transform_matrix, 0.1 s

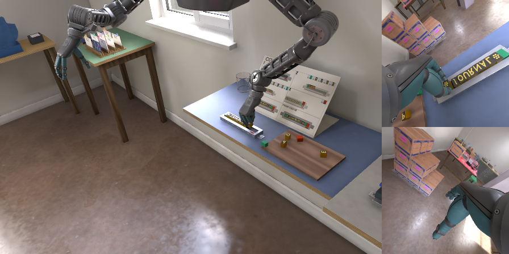R 583 -254 430, 0 0 -100, 100 0 0, 96, tips 15 -12 123, 21 106 124, 4 106 125, -13 107 122. L 56 226 45, -18 3 -98, -97 17 18, 10, tips 15 -29 124, 15 -63 126, 7 -45 63, -10 -42 56. Base. Camera 1063 957 891, -54 -63 -56, -68 72 -14
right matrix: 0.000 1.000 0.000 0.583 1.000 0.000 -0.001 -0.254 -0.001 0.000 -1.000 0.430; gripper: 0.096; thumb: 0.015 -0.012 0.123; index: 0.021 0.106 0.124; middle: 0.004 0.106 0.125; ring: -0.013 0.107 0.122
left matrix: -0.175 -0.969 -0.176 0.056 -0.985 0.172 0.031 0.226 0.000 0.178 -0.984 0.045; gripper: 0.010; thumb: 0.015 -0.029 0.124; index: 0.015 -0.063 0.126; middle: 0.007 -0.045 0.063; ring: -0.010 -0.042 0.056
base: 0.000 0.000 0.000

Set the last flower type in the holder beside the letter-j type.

left matrix: -0.170 -0.970 -0.176 0.056 -0.985 0.168 0.030 0.226 0.000 0.178 -0.984 0.043; gripper: 0.000; thumb: 0.016 -0.043 0.120; index: 0.017 -0.048 0.121; middle: 0.007 -0.045 0.062
